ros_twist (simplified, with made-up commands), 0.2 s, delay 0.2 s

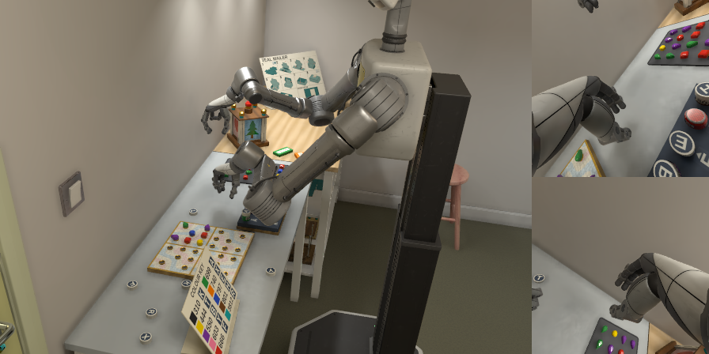R 639 -281 252, 0 0 -100, 100 0 0, 39, tips 14 23 134, 25 78 135, 7 78 136, -11 44 71. L 554 -115 85, 5 -3 -100, -86 50 -5, 39, tips 14 -23 134, 26 -79 136, 7 -78 135, -11 -44 71. Base. Camera 159 1407 990, 14 -87 -47, -98 -19 4

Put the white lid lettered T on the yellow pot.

right_twist: {linear: {x: 0.000, y: 0.000, z: 0.000}, angular: {x: 0.00, y: 0.00, z: 0.00}}
right_gripper: {position: 0.039}
right_thumb: {thumb_x: 0.000, thumb_y: 0.000, thumb_z: 0.000}
right_index: {index_x: 0.000, index_y: 0.000, index_z: 0.000}
right_middle: {middle_x: 0.000, middle_y: 0.000, middle_z: 0.000}
right_ring: {ring_x: 0.000, ring_y: 0.000, ring_z: 0.000}
left_twist: {linear: {x: 0.181, y: 0.087, z: -0.045}, angular: {x: 0.05, y: 0.13, z: -0.01}}
left_gripper: {position: 0.039}
left_thumb: {thumb_x: 0.000, thumb_y: 0.000, thumb_z: 0.000}
left_index: {index_x: 0.000, index_y: 0.000, index_z: 0.000}
left_middle: {middle_x: 0.000, middle_y: 0.000, middle_z: 0.000}
left_ring: {ring_x: 0.000, ring_y: 0.000, ring_z: 0.000}
cmd_vel: {linear: {x: 0.000, y: 0.000}, angular: {z: 0.00}}
